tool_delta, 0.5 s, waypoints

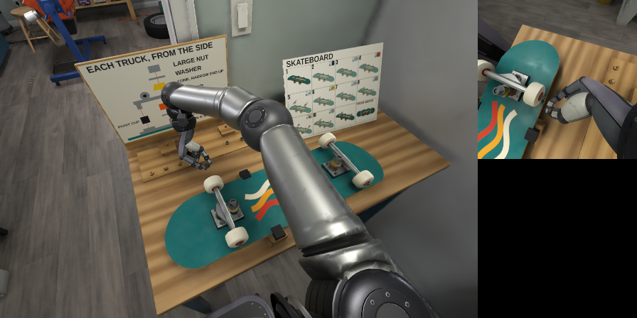R -95 499 371, 75 58 -32, -66 70 -28, 3, tips 13 28 104, 14 49 106, 5 38 53, -8 36 47. Base. Head -25 52. Camera 636, 0 79 62, 100 0 0

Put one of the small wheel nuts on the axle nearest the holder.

R487523521501501501497t501504499i501495499m500499503r500499502 B500500500
